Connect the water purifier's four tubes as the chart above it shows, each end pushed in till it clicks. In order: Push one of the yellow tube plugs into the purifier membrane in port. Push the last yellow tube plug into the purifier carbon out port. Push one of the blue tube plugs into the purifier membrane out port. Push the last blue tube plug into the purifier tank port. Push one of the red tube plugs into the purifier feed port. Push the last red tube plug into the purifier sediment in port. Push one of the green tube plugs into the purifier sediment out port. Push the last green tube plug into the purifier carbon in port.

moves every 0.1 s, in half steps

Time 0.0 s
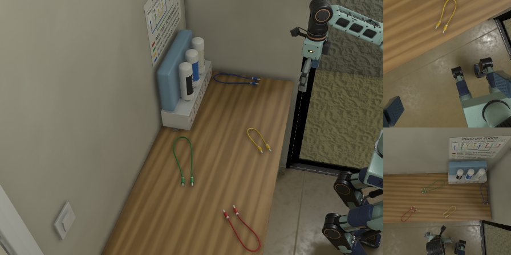C546 R595753551500600500547500588138e670727548

hold
B504499502
B514496509
B527492517
B540488525
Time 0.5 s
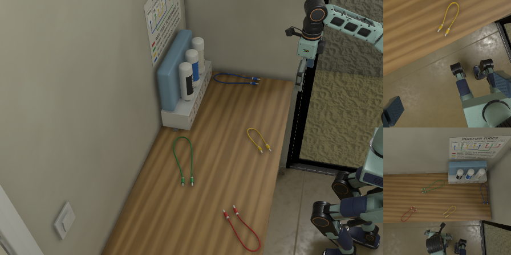C546 R591752553500600500544500590138e666727552

B550485531
B556484535
B558484536
B557484536
B552485533
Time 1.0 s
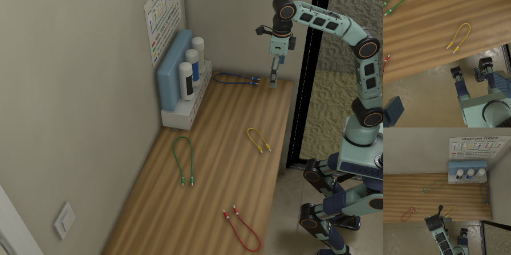C546 R565753560500600500531500595138e642727568

B545487528
B534490522
B521494514
B509497506
hold
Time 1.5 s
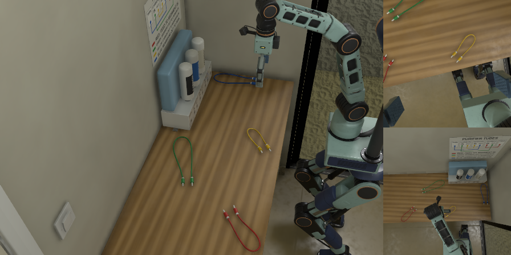C546 R554753561501600500526500597138e628727575

hold
hold
hold
hold
hold
R501520502501488502460
